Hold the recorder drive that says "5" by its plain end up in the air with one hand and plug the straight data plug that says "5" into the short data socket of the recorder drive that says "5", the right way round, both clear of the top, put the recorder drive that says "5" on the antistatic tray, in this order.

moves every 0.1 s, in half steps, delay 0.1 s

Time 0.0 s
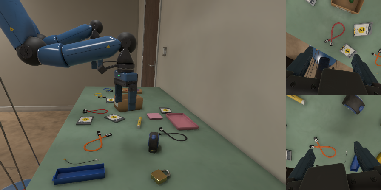C515 R484554407500600500557500418094e405506401 L434533498500600500557500417094e358499491

hold
B501500497
B504502489
L500500500 B508504478
B513505467
B516506457
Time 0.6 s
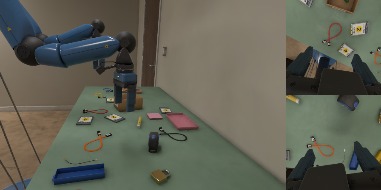C515 R484554402500600500552500415094e405506400 L438532494500600500552500415094e361499492

B519508448
R502500500 B523509440
B526509434
B527509429
B527510425
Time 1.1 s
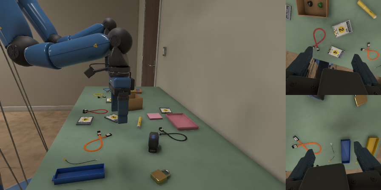C515 R482554376500600500532500405094e404506393 L457533477500600500532500405094e380499492

B528510423
B529510423
B528510426
B527510428
B525510433
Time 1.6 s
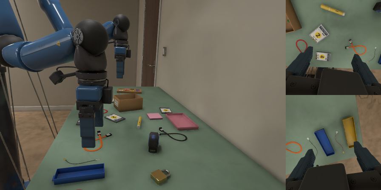C515 R470554345500600500503500400094e400506383 L475533448500600500503500400094e406499484

B523509440
B519507448
B516506456
B512505466
B509504476
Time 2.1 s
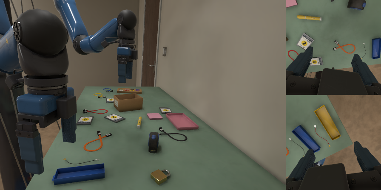C515 R456554325500600500483500401094e395506376 L483533425500600500483500401094e423498474

B505502487
hold
hold
hold
hold
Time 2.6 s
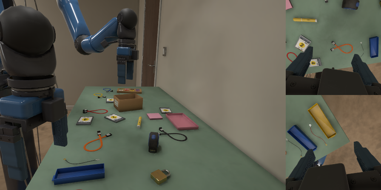C515 R453554322500600500480500402094e394506375 L483533421500600500479500402094e426499472

hold
hold
E502500
E519503
E547509
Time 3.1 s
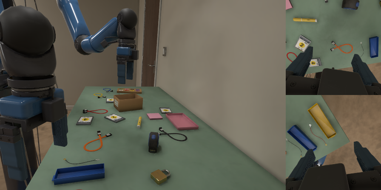C515 R453554322500600500480500402094e394506375 L483533421500600500479500402094e426499472

E574514
E586516
E576514
E548509
hold
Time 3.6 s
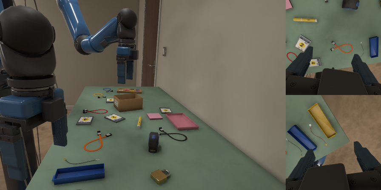C515 R453554322500600500480500402094e394506375 L483533421500600500480500402094e426499472

hold
hold
hold
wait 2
R510492516500498500460 L509496514499506496494
R521484534500496500460 L519492531496512493500
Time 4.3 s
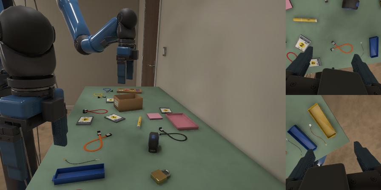C515 R453554322500600500480500402094e394506375 L483533421500600500480500402094e426499472

R536476556500494500460 L529488549496516491500
R548468572500492500460 L538482564496522491500
R554464581500490500460 L543480577498526490500
R556464584500490502460 L545480580498528488500
R556464584500490502500 L547480578496530491500
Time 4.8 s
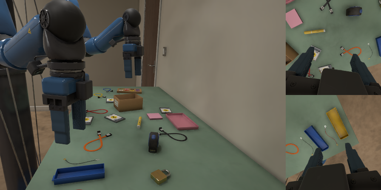C515 R464547338500600500486500401048e398506380 L492529435508600496462499407088e427502479

R554464583502490500500 L547480578496530493500
R556464582502490498500 L545478578496530493500
R556464582499490496500 L545478578496530493500
R556464584499490494500 L545478578494528493500
R556462584498490492500 L545478578494528491500
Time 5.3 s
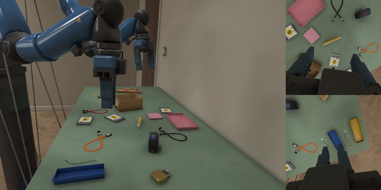C515 R478538359500600499495499400023e407503386 L503524455513599489439499421088e431502490

R556464584500490492500 L545478578494530491500
R558464584501488494500 L543480579492530493500
R556464582502488498500 L543480577491528494500
R556464582502490500500 L545478576491528494500
R556464584500490502500 L545478578491530494500
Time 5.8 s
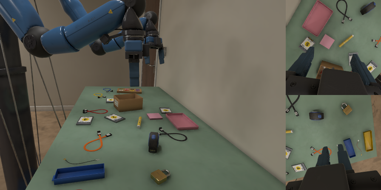C515 R496527385506600499506498400023e418498394 L517517479515596477418499443088e438499501

R554462585501490504500 L543478579491530494500
R553462585502490508500 L543478579491528494500
R552462583500490512500 L543478577491528494500
R552462583500490508500 L541478577491530496500
R554464583500490502500 L540478575491528498500
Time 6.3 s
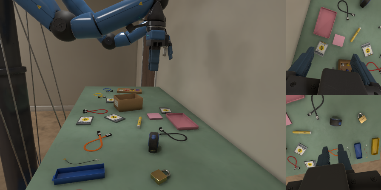C515 R511517408499600499516500401023e435482404 L530511501512592463405500469088e450489514

R551466579502490500500 L537478570491526498500
R545468570502492500500 L531480561491524498500
R535474552500494498500 L524484546493516497500
R523482534500496498500 L514490530496510499500
R510492516 L505494513
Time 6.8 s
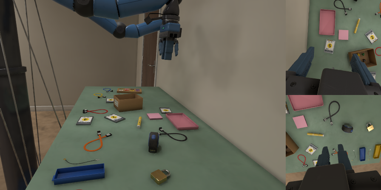C515 R523509427497600499523500403023e447461415 L539507518504589454400500491088e462472526

R502496502
hold
hold
hold
hold
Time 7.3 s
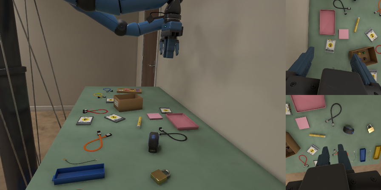C515 R526507430498600499524500403023e449457416 L540506521503588453400500494088e463470527

R498502500 L500502502
R498508500e500508500 L500506500e500508500
R500514500e500516500 L500514498e500518500
R500522498e500524500 L500522498e500526500
R500528498e500530500 L500530500e500530500
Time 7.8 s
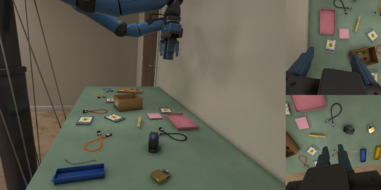C515 R525509431498600499524500403023e449460416 L540508521503588453400500494088e463472527

R500536500e500536500 L500536500e500536500
R500544500e500540500 L498544500e498542500
R500550500e500542500 L498550500e498544500
R500546500e500542500 L500546500e498542500
R498542500e500542500 L500542500e500542500
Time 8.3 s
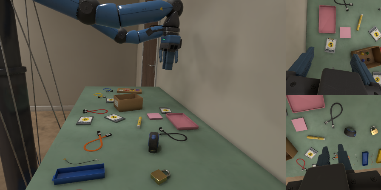C515 R526521430498600499524500403023e448470416 L540519521503588453400500494088e463482527

R500540500e500542500 L500538500e500540500
R500540500e500542500 L498540500e500542500
R500538500e500542500 L498540500e500542500
R498540500e500542500 L500540500e500542500
R498542500e500542500 L500542500e500542500
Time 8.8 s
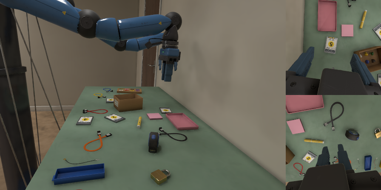C515 R526533430498600499524500403023e448481416 L540531521503588453400500494088e463494527

R500540500e500540500 L500540500e500542500
R500540500e500542500 L498540500e500542500
R500542500e500542500 L500540500e500542500
R498544500e500544500 L500544498e500544500
R500540500e500544500 L500542498e500544500
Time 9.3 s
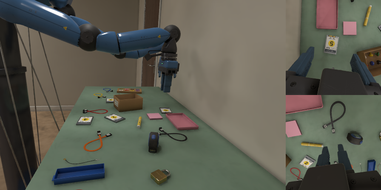C515 R526545430498600499524500403023e448493416 L540543521503588453400500494088e463506527

R500540500e500542500 L498540500e500544500
R500542498e500542500 L498540500e500542500
R498540498e500542500 L500540500e500540500
R498538500e500540500 L500540500e500540500
R500540500e500540500 L500540500e500540500
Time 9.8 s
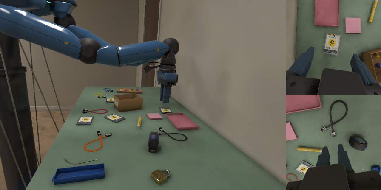C515 R526555430498600499524500403023e448505416 L540554521503588453400500494088e463517527

R500542500e500540500 L498540500e500542500
R500540500e500540500 L500538500e500542500
R500540500e500542500 L500540500e500542500
R498540500e500544500 L500542500e500542500
R498538500e500542500 L498540500e500542500
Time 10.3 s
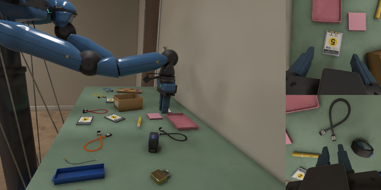C515 R526568430498600499524500403023e448517416 L540566521503588453400500494088e463529527

R500540500e500540500 L498538500e500542500
R500542500e500540500 L500542500e500542500
R500540500e500542500 L500542500e500542500
R500534500e500542500 L500534500e500542500
R500528500e500538500 L500526500e502538500
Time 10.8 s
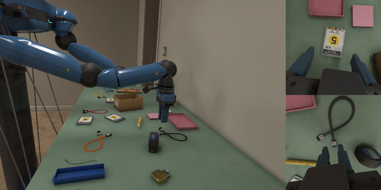C515 R526579430498600499524500403023e448528416 L540578521503588453400500494088e463541527

R498520500e500526500 L500518500e500526500
R498512498e500514500 L498512498e500514500
L498504498
hold
L500500500
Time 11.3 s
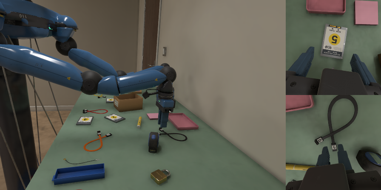C515 R526584430498600499524500403023e449535416 L540583521503588453400500494088e463547527

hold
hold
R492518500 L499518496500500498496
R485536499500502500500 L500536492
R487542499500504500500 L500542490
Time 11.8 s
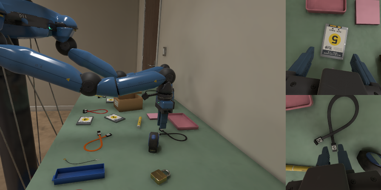C515 R524587430498600499524500403023e448536416 L540585520503588453400500494087e463547527

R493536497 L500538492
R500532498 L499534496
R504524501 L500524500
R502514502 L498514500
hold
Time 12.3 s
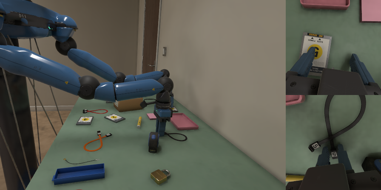C515 R523596430498600499523500403023e446540416 L540593519504588453400502494084e462550526

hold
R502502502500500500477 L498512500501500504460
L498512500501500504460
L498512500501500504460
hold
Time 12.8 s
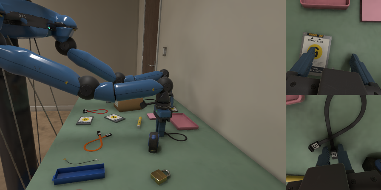C515 R523596430498600499523500403023e446540416 L541593519505588453400503494083e461550526

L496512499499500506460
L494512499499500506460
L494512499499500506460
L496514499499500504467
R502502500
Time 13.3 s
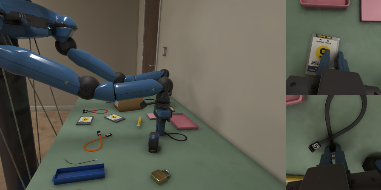C515 R523596430498600500523500403013e446540416 L540593519504588453400501494011e462550526

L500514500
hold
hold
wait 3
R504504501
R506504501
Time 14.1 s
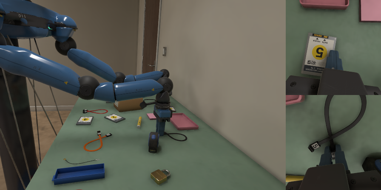C515 R523596430498600499523500403013e446540416 L540593519504588453400501494000e462550526

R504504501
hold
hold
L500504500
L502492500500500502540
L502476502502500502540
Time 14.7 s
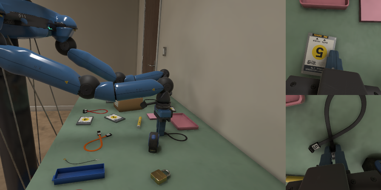C515 R524596430498600499523500403013e447539416 L540593519503588453400501494000e462550526

L506462507504500501540
L515468521511500502540
L524480536519500502540
L527490541521500502540
L527498539521500502540
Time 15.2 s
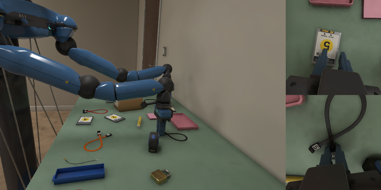C515 R524596430498600499523500403013e447539416 L544585524502593462400500494036e466543526

L519502531517500503540
L512500518511500502530
L506500509
L503500504502500500500
hold
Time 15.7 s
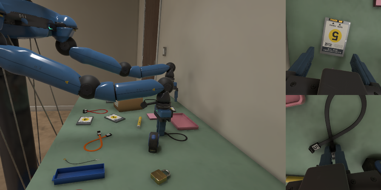C515 R524596430498600500523500403013e447539416 L548585530500596472400499494088e470533527

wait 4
L502502500
hold
hold
hold
L500514492500500500496
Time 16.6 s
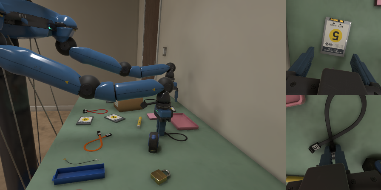C515 R524596430498600499523500403013e447539416 L548586530501596473400499494088e470533527

L501528487500500498500
L500534488
L500530492
L501526496
L500522498
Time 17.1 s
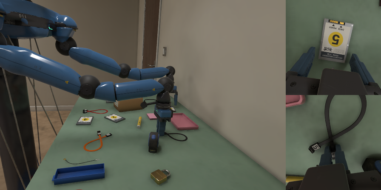C515 R524596430498600500523500403013e447539416 L548592528501596472400500494084e469535526

L500512500
hold
hold
L500500500500500500460
L500500500500500500460
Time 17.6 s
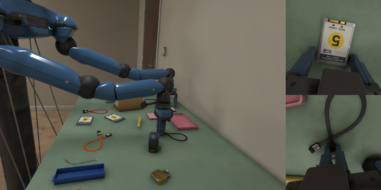C515 R524596430498600500523500403013e447539416 L548595528501596472400500494084e469535526

L500500500500500500460
hold
L502500500500500500460
L502502500500500500490
L500502500500500500490
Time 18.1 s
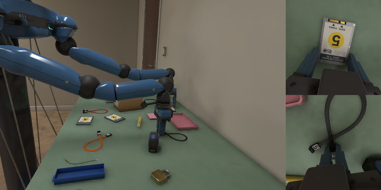C515 R524596430498600499523500403013e447539416 L548595528502596472400500494069e469536526

L500502500500500500490
hold
hold
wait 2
R500500500 L500498500
R500492500e500486500 L500488500e500490500
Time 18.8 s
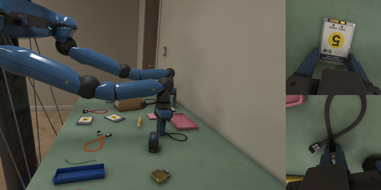C515 R524596430498600500523500403013e447539416 L548595528502596472400500495069e469536526

R500476500e500470500 L500474500e500472500
R500460500e500458500 L500458500e500460500
R498450500e500458500 L498448498e500460500
R498448500e500460500 L498446498e500460500
R498452500e500460500 L498452500e500460500
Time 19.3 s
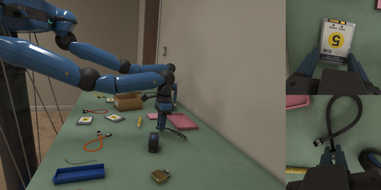C515 R524586430498600499523500403013e447531416 L548585528502596473400500494069e469529525

R500458500e500460498 L500458500e500458500
R500460500e500460500 L500460500e500458500
R500460498e500460498 L500458500e500460500
R498460498e500460498 L498458500e500460500
R498458500e500458500 L498458500e500458500
